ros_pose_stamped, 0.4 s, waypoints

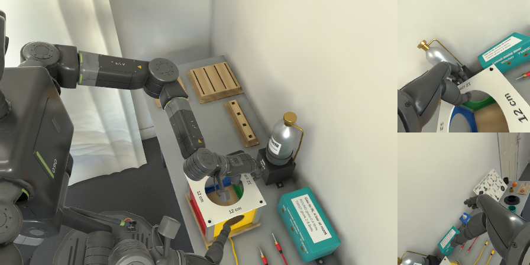R 500 -285 470, 67 57 -48, 66 -75 1, 96, tips 15 -12 123, 21 106 124, 4 106 125, -13 107 122, -28 104 102. L 572 32 170, 26 8 -96, -90 -34 -27, 31, tips 14 -23 125, 24 -68 125, 6 -68 125, -10 -43 56, -22 -41 53. Base. Camera 399 -489 1130, 2 59 -80, 100 -4 0
right_pose: {position: {x: 0.4999, y: -0.2852, z: 0.4702}, orientation: {x: -0.804, y: -0.303, z: -0.480, w: 0.176}}
right_gripper: {position: 0.0960}
right_thumb: {thumb_x: 0.0150, thumb_y: -0.0120, thumb_z: 0.1231}
right_index: {index_x: 0.0211, index_y: 0.1057, index_z: 0.1242}
right_middle: {middle_x: 0.0039, middle_y: 0.1063, middle_z: 0.1253}
right_ring: {ring_x: -0.0125, ring_y: 0.1067, ring_z: 0.1216}
right_little: {little_x: -0.0282, little_y: 0.1044, little_z: 0.1022}
left_pose: {position: {x: 0.5715, y: 0.0322, z: 0.1699}, orientation: {x: -0.813, y: 0.566, z: -0.084, w: 0.108}}
left_gripper: {position: 0.0306}
left_thumb: {thumb_x: 0.0142, thumb_y: -0.0226, thumb_z: 0.1247}
left_index: {index_x: 0.0242, index_y: -0.0680, index_z: 0.1252}
left_middle: {middle_x: 0.0062, middle_y: -0.0684, middle_z: 0.1255}
left_ring: {ring_x: -0.0104, ring_y: -0.0431, ring_z: 0.0563}
left_little: {little_x: -0.0219, little_y: -0.0408, little_z: 0.0525}
base: {forward: 0.0000, left: 0.0000, turn_left: 0.000}

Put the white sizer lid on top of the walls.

right_pose: {position: {x: 0.5000, y: -0.2854, z: 0.4702}, orientation: {x: -0.804, y: -0.303, z: -0.480, w: 0.176}}
left_pose: {position: {x: 0.5624, y: 0.0315, z: 0.1960}, orientation: {x: -0.813, y: 0.566, z: -0.084, w: 0.106}}
left_gripper: {position: 0.0548}
left_thumb: {thumb_x: 0.0151, thumb_y: -0.0067, thumb_z: 0.1237}
left_index: {index_x: 0.0243, index_y: -0.0825, index_z: 0.1252}
left_middle: {middle_x: 0.0062, middle_y: -0.0830, middle_z: 0.1256}
left_ring: {ring_x: -0.0104, ring_y: -0.0421, ring_z: 0.0593}
left_little: {little_x: -0.0211, little_y: -0.0388, little_z: 0.0556}
